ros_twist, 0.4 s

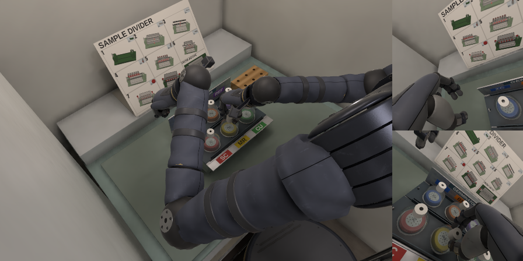R 484 120 152, 2 -1 -100, 97 22 2, 21, tips 15 27 125, 24 64 126, 7 63 126, -10 43 56, -22 41 51. L 528 307 235, 1 0 -100, -84 -54 -1, 31, tips 15 -24 124, 24 -70 125, 7 -70 125, -10 -40 66, -21 -39 60. Base. Camera 18 456 836, 55 -24 -80, -48 -88 -6

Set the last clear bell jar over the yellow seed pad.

right_twist: {linear: {x: 0.018, y: -0.029, z: 0.108}, angular: {x: 0.00, y: 0.00, z: 0.00}}
right_gripper: {position: 0.059}
right_thumb: {thumb_x: 0.000, thumb_y: -0.045, thumb_z: 0.000}
right_index: {index_x: 0.000, index_y: 0.048, index_z: 0.000}
right_middle: {middle_x: 0.000, middle_y: 0.052, middle_z: 0.000}
right_ring: {ring_x: 0.001, ring_y: -0.006, ring_z: 0.017}
right_little: {little_x: -0.001, little_y: -0.002, little_z: 0.010}
left_twist: {linear: {x: 0.000, y: 0.000, z: 0.000}, angular: {x: 0.00, y: 0.00, z: 0.00}}
left_gripper: {position: 0.032}
left_thumb: {thumb_x: 0.000, thumb_y: 0.000, thumb_z: 0.000}
left_index: {index_x: 0.000, index_y: 0.000, index_z: 0.000}
left_middle: {middle_x: 0.000, middle_y: 0.000, middle_z: 0.000}
left_ring: {ring_x: 0.000, ring_y: 0.000, ring_z: 0.000}
left_little: {little_x: 0.000, little_y: 0.000, little_z: 0.000}
cmd_vel: {linear: {x: 0.000, y: 0.000}, angular: {z: 0.000}}
